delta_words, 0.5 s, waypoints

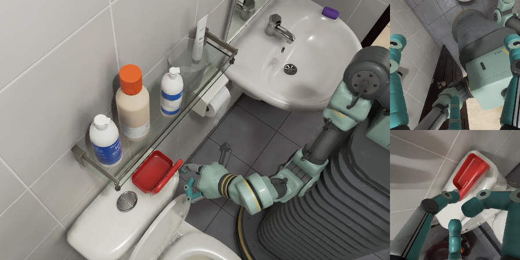R 71 960 372, -61 64 46, 53 76 -36, 9, tips 0 0 146, 16 9 109, -17 10 108. L 554 450 113, 0 100 0, -81 0 59, 142, tips 0 82 147, 71 -41 147, -71 -41 147. Camera 1955, 9 88 46, 100 -10 0

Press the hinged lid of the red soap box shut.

R left 1 down 46 near 6 tipnear 1 cw 1 tipleft 1 open 1t500501500i500500500m500500501 L right 0
